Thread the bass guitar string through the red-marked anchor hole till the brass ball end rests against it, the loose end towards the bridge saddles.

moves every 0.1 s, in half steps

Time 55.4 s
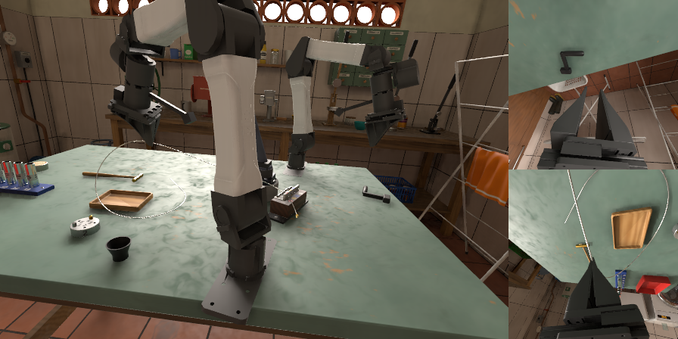C519 R431538407461588526481521404000 L596542443527594479562500579022

R457492507501498511500
R445490505501496511500
R437490506502496513500
R433490510504498511500
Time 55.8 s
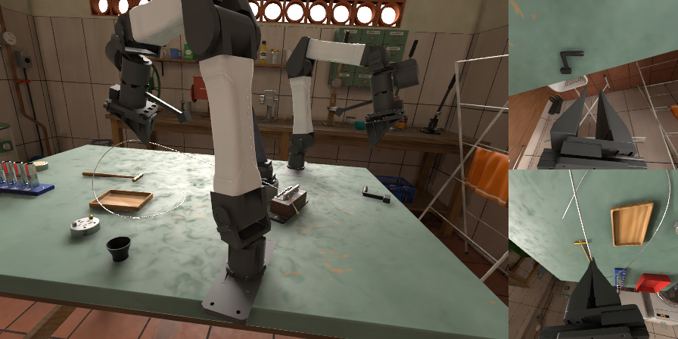C519 R428537407460588526482520404000 L596542443527594479562500579022

R434490514506498511500
R433490516
R432488515508498512500
R430488513
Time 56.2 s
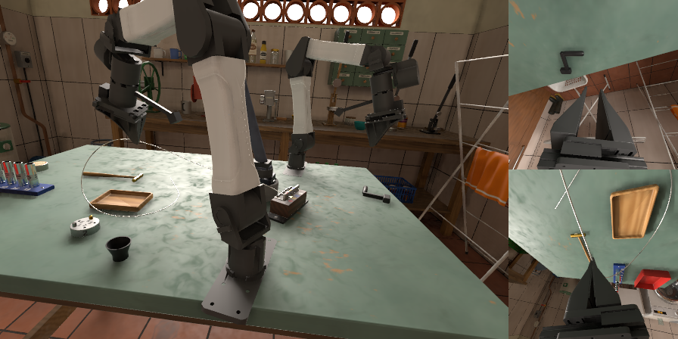C519 R421536408457587526484521404000 L596542443527594479562500579022

R430488511508498512500
R433488510506498511500
R438490510506500511500
R447490512505500510500
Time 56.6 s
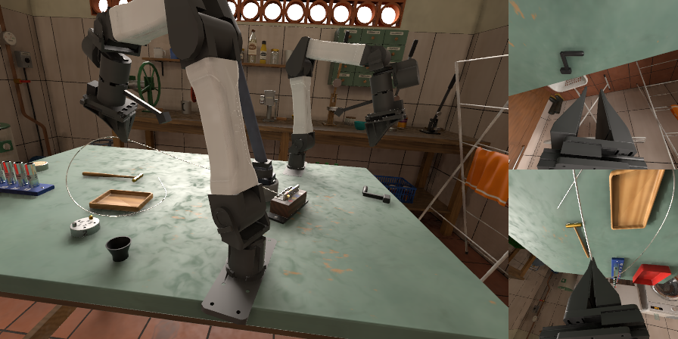C519 R414535408454585526485522404000 L596542443527594479562500579022

R455492512
R463492513
R464490511505500510500
R465486509
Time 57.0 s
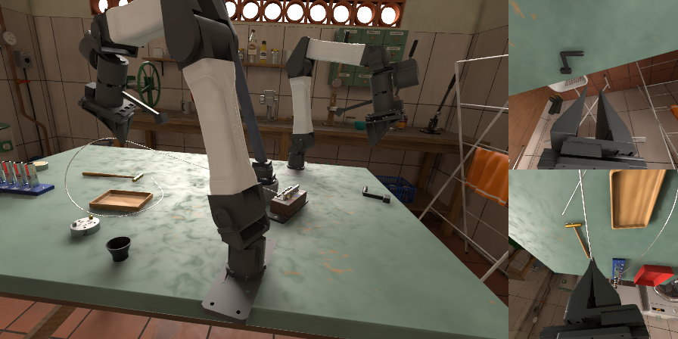C519 R413536408455585526484522404000 L596542443527594479562500579022

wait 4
R518486494502506501500
R568484477499512492500
R611478458498516487500
R646468442500518484500
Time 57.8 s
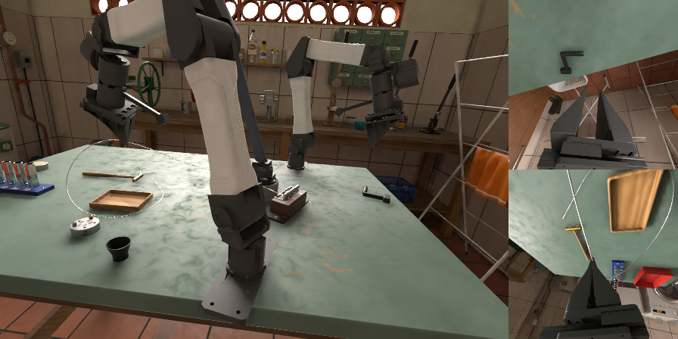C519 R417537406458587526483521404000 L596542443527594479562500579022

R667454430503520484500
R674450431507522485500
R678454432509524484500
R683460433512524484500
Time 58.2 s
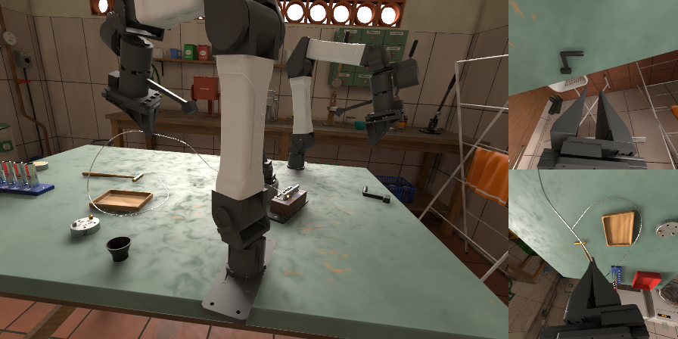C519 R438530397463587532477525406000 L596542443527594479562500579022

R683456439516522482500
R679450444520520480500
R664448449521518482500
R644452456520516483500
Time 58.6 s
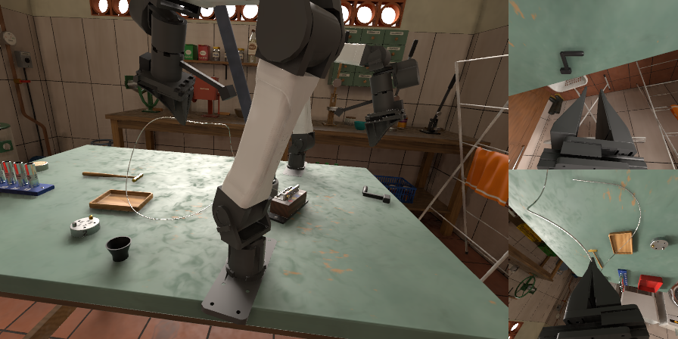C519 R460521389468584544469534411000 L596542443527594479562500579022

R617466464516514485500
R589480471511510488500
R560492480506506490500
hold
